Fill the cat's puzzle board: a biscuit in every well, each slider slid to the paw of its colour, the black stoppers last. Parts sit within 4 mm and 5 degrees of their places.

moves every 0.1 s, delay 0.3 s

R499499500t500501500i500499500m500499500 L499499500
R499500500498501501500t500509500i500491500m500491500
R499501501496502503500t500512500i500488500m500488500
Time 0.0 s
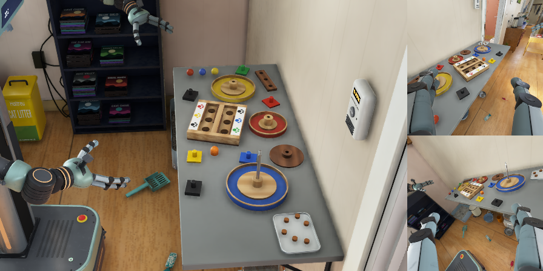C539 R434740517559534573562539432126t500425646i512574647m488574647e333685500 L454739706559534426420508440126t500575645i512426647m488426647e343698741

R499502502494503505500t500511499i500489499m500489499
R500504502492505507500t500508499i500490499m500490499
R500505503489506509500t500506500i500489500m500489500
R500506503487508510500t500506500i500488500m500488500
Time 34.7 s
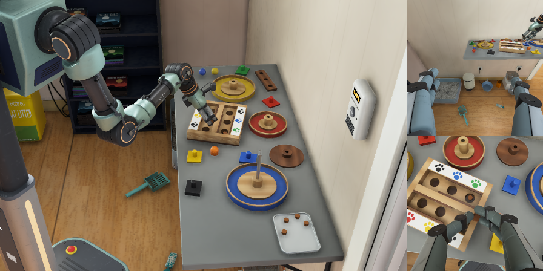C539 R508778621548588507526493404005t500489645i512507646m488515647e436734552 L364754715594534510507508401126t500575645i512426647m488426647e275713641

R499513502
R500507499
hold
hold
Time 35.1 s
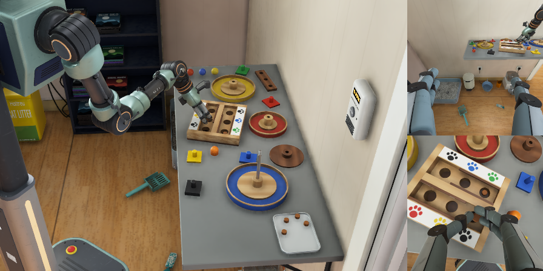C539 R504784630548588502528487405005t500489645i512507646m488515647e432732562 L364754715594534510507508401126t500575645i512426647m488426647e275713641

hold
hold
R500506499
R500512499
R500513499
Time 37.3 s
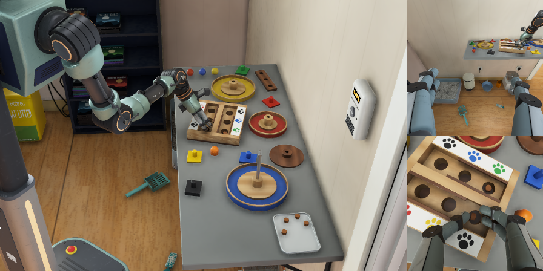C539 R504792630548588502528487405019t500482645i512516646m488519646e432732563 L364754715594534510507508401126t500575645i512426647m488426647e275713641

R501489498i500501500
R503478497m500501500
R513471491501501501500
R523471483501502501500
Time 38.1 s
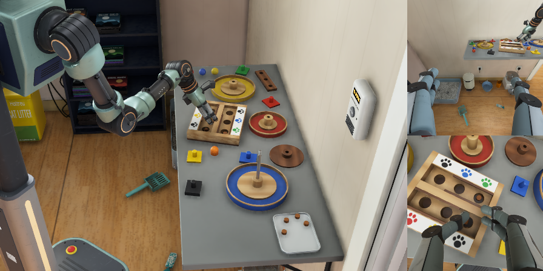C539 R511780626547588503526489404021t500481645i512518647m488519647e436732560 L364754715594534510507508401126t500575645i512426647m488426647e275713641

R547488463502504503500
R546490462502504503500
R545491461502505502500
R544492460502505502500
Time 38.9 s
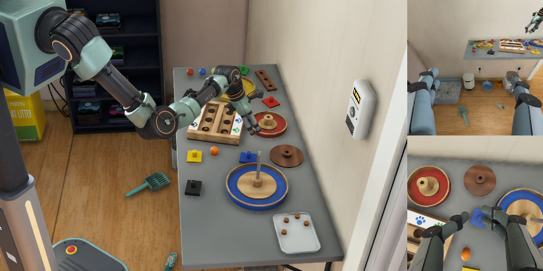C539 R548770596542591503516496401021t500481645i512518647m488519647e468719536 L364754715594534510507508401126t500575645i512426647m488426647e275713641

R531499449499510502500
R524502448498511501500
R519505445497512501500
R513509444496512500500
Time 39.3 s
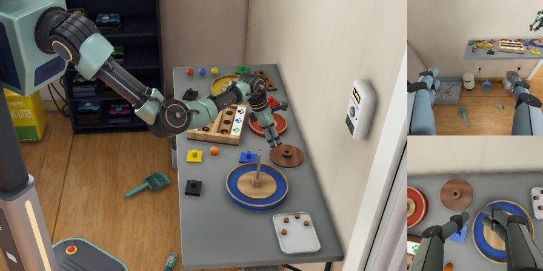C539 R563769577539592499505497400021t500481645i512518647m488519647e477710528 L364754715594534510507508401126t500575645i512426647m488426647e275713641

R507512443496513500500
R503514442495514499500
R499516445495514498500
R496519448495514497500
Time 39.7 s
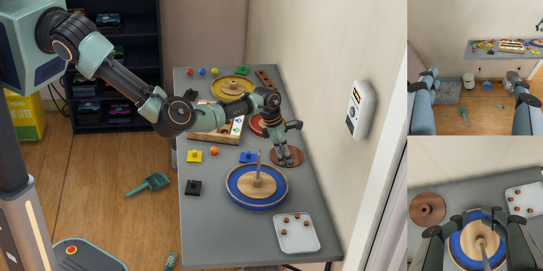C539 R570772554536593489488493401021t500481645i512518647m488519647e480704523 L364754715594534510507508401126t500575645i512426647m488426647e275713641

R495521453495512497500
R494521459495511497500
R494521469496508498500
R496519478497506498500
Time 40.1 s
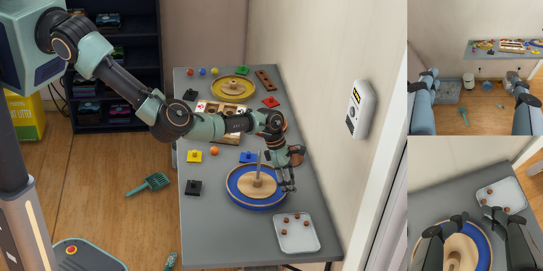C539 R569779532535591476469487406021t500481645i512518647m488519647e480702516 L364754715594534510507508401126t500575645i512426647m488426647e275713641

R497516487
R498512493499502499500
R498506496
hold
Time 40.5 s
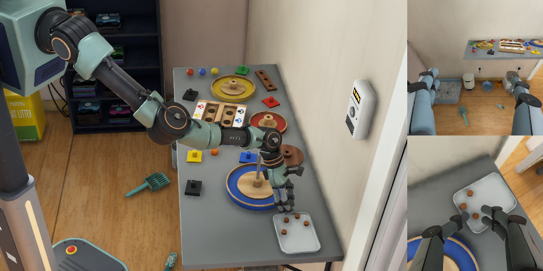C539 R568788520534588468458483411021t500481645i512518647m488519647e478704517 L364754715594534510507508401126t500575645i512426647m488426647e275713641

R499499500
hold
hold
hold
hold
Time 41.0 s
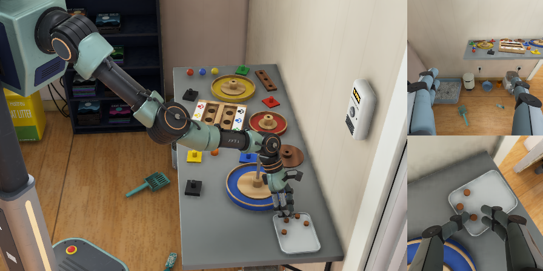C539 R567791519534588467457483411021t500481645i512518647m488519647e477706519 L364754715594534510507508401126t500575645i512426647m488426647e275713641

hold
R499498500
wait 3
R498507498
R498515498
R498518498
R499513500
R499507500
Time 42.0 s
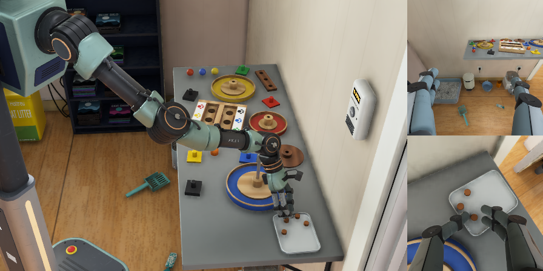C539 R567792519534588467457483411021t500481645i512518647m488519647e477706520 L364754715594534510507508401126t500575645i512426647m488426647e275713641

R499502500
hold
hold
Rt500499501
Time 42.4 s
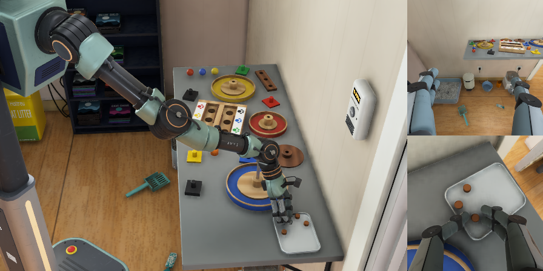C539 R567798519534588467457483411021t500481645i512518647m488519647e478708526 L364754715594534510507508401126t500575645i512426647m488426647e275713641

Rt500503501i500495500m500495500
Rt500504501i500494500m500494500
R499499499t500505500m500494500
Rt500506500i500494500m500494500
Rt500506500i500494500m500494500
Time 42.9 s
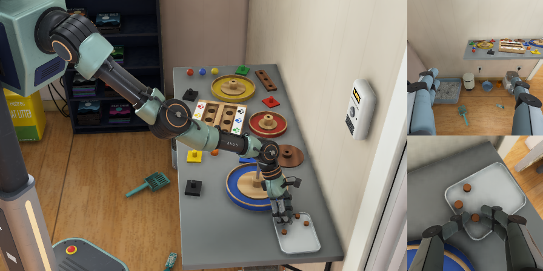C539 R567798519534588467457483411019t500482646i512518647m488518647e478708526 L364754715594534510507508401126t500575645i512426647m488426647e275713641

Rt500501499i500494499m500499499
Ri500494500
Rt500505498i500498499m500494498
Rt500507498i500499499
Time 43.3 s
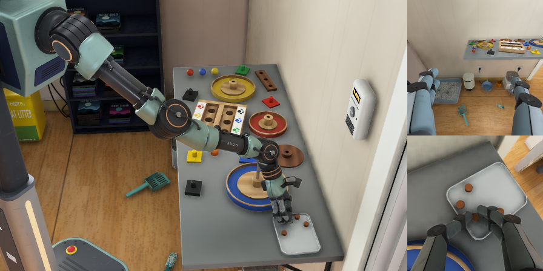C539 R567797518534588467457483411008t500487647i512510647m488513648e478708526 L364754715594534510507508401126t500575645i512426647m488426647e275713641

hold
hold
Rm500493498
Rt500504499
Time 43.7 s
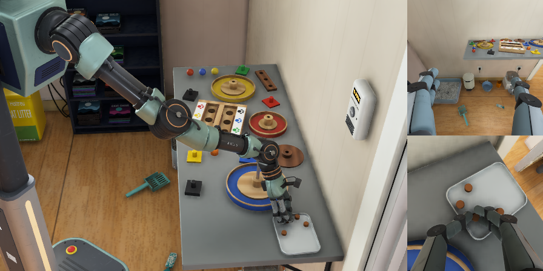C539 R567798518534588467457483411005t500487646i512506646m488514648e478708526 L364754715594534510507508401126t500575645i512426647m488426647e275713641

R499497499
R500489499
R500479501501499500500
R501469510502497500500
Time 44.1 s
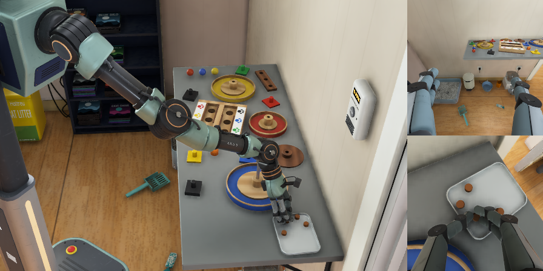C539 R567798519534588467457483411005t500488646i512506646m488514648e478708526 L364754715594534510507508401126t500575645i512426647m488426647e275713641

R501464519503495501500
R502464532505493502500
R503466542506490502500
R503471549506488502500
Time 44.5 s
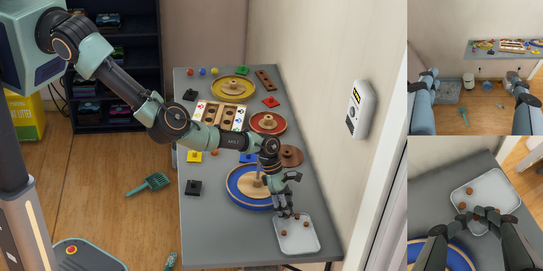C539 R567790520535588468459484410005t500488646i512506646m488514648e477706518 L364754715594534510507508401126t500575645i512426647m488426647e275713641

R502475552506487502500
R499479554506487501500
R497482554506487500500
R493487555505488500500
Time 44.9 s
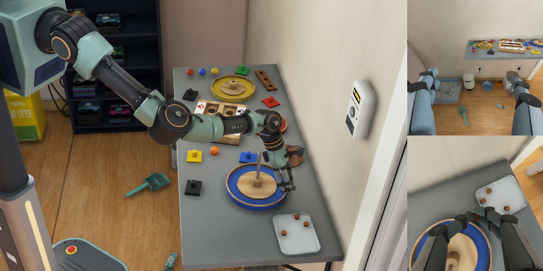C539 R569777536536591479471489405005t500488646i512506646m488514648e479702514 L364754715594534510507508401126t500575645i512426647m488426647e275713641

R490490555504489499500
R485494555503489499500
R482496554502490498500
R478499553501491498500
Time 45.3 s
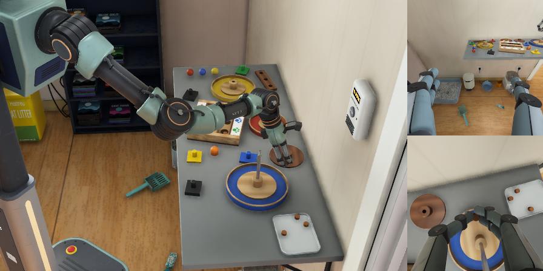C539 R569770559538592493489497401005t500488646i512506646m488514648e480704520 L364754715594534510507508401126t500575645i512426647m488426647e275713641

R476501552500491497500
R473504551499492498500
R472505549499493498500
R469507550499494498500
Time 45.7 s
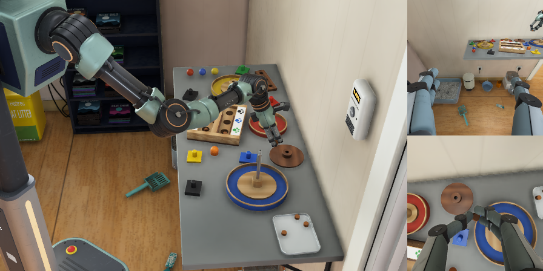C539 R562769582541591501503500400005t500488646i512506646m488514648e477711531 L364754715594534510507508401126t500575645i512426647m488426647e275713641

R469508547498494497500
R468508548497494497500
R467510547497494498500
R467511546497495498500
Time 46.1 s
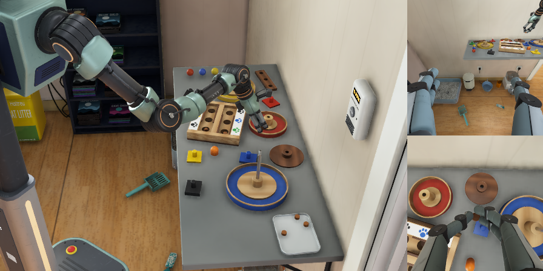C539 R551771603543590504514498401005t500488646i512506646m488514648e470718544 L364754715594534510507508401126t500575645i512426647m488426647e275713641

R468513543497495498500
R471513539497495498500
R475514533497496498500
R479515526498497499500
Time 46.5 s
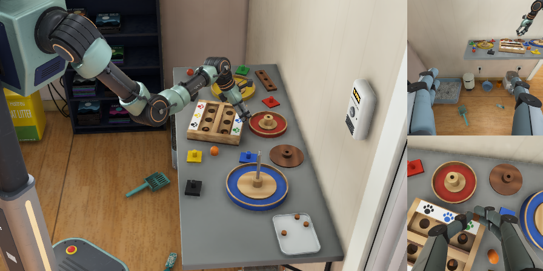C539 R538775623546589503521493403005t500488646i512506646m488514648e459723560 L364754715594534510507508401126t500575645i512426647m488426647e275713641

R484515520499498499500
R491513511
R495511505
R499507500
